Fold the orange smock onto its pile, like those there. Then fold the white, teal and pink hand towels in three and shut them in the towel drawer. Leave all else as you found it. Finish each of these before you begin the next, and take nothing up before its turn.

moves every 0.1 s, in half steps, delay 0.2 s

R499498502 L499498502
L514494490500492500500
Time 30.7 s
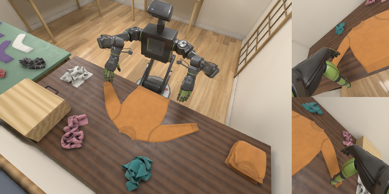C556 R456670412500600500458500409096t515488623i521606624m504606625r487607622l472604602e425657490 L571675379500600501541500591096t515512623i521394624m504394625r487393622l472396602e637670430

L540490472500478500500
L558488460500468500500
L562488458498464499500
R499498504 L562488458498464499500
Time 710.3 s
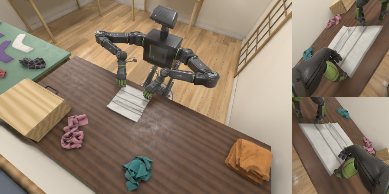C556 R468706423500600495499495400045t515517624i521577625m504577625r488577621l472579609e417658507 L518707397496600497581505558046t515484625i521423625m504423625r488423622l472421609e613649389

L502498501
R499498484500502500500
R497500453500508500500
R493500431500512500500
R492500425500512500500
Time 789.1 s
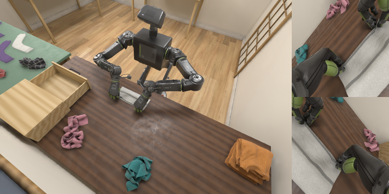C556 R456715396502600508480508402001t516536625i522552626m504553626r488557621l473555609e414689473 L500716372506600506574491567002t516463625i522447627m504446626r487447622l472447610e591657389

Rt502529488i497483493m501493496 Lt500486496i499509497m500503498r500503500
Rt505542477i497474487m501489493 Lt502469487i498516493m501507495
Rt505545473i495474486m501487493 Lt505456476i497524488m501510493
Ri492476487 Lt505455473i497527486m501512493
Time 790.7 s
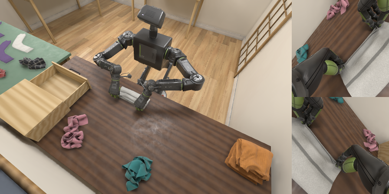C556 R457712397502600508480509402000t517540625i522553626m508551625r488547621l473548609e413688472 L500713373507600507574491567000t517456624i522446627m502452624r487453622l473451610e592656389

R501472508 L505470506
R500482507
L502492501
hold
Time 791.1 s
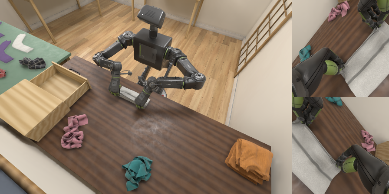C556 R458707399502600508480509402000t517540625i522553626m508551625r488547621l473548609e413686471 L501708374507600506574491567000t517456624i522446627m502452624r487453622l473451610e593654389

hold
R501480506499500502500 L505478503497500500500
R505462511 L507462510496500502500
R505452513497500500500 L509454511
R504454515496500502500 L506454512498500503500
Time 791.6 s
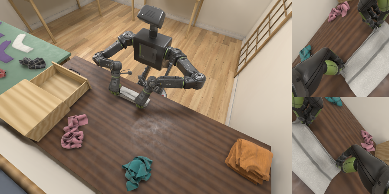C556 R458705399502600508480508402000t517540625i522553626m508551625r488547621l473548609e413684471 L501705375506600506574492567000t517456624i522446627m502452624r487453622l473451610e594653390

R505454513 L505452511496500502500e510478507
R503452512497500500500 L506454512496498502500e507476507
R502448511497500500500 L505450511
R501448513496500502500e494460498 L503446512498500503500
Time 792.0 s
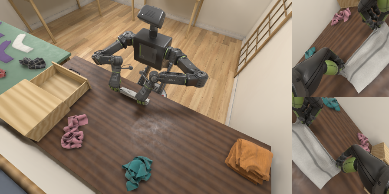C556 R460696401501600506480506402000t517540625i522553626m508551625r488547621l473548609e413680469 L502696377504600503574495567000t517456624i522446627m502452624r487453622l473451610e596648391

R501446513496500502500e488446503 L502444511496502502500
R498444513494500501500e488450506 L502442511496500502500
R496446512e490454507 L499444509498500503500
R494446508497500500500e491448509 L495446507497500505500e499490502
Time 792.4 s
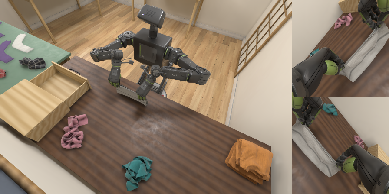C556 R460685403500600503480503402000t517540625i522553626m508551625r488547621l473548609e411670469 L503685379502600501574498568000t517456624i522446627m502452624r487453622l473451610e597644393

R487450501497502500500e494456508 L490450500e490480503
R481450496496502499500 L485452494496500502500
R477452494494500501500 L479452492
R475454490 L477454491498500503500
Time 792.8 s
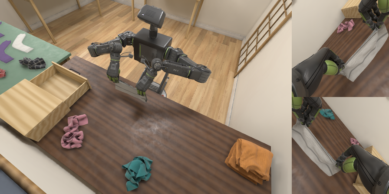C556 R458674404500600500480500402000t517540625i522553626m508551625r488547621l473548609e410661471 L501674379499600499574501568000t517456624i522446627m502452624r487453622l473451610e595640393

R474454489497500500500 L477454488498500503500
R475456490497500500500 L477454488496500502500
R474456489496500502500 L475456487496500502500
R472458487496500502500 L472458487498500503500
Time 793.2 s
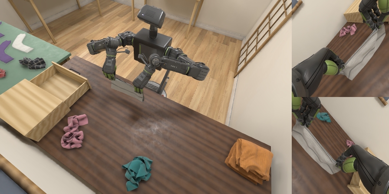C556 R454665402499600498480498402000t517540625i522553626m508551625r488547621l473548609e410657471 L497666377498600498574503568000t517456624i522446627m502452624r487453622l473451610e591637393

R466464486494500501500 L467464484498500503500
R461470482 L462468480
R455472480497500500500 L458472480496500502500
R455474480497500500500 L458474480
